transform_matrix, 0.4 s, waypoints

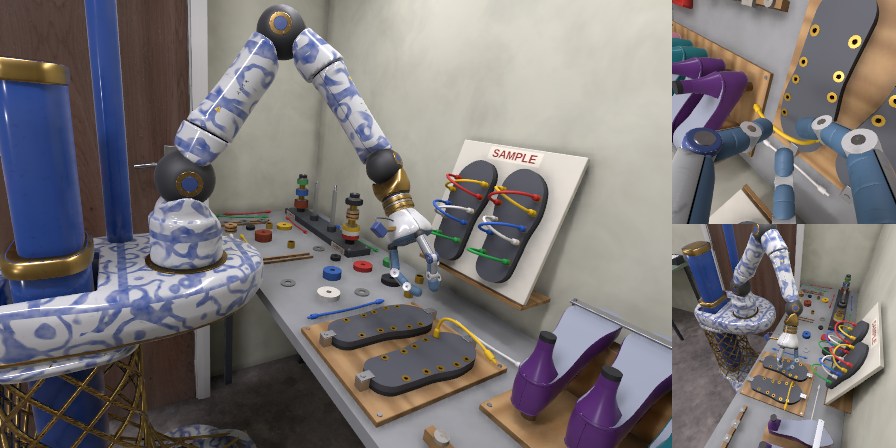R 431 -319 153, 6 -63 -78, 24 76 -60, 24, tips 0 -20 146, 17 10 147, -17 10 147. Base. Camera -55 -769 451, 50 82 -29, 86 -49 9
matrix: -0.969 0.240 0.058 0.431 0.151 0.763 -0.628 -0.319 -0.195 -0.600 -0.776 0.153; gripper: 0.024; thumb: 0.000 -0.020 0.146; index: 0.017 0.010 0.147; middle: -0.017 0.010 0.147
base: 0.000 0.000 0.000

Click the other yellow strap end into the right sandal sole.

matrix: -0.998 -0.034 0.045 0.488 -0.056 0.647 -0.760 -0.395 -0.003 -0.762 -0.648 0.089; index: 0.018 0.010 0.147
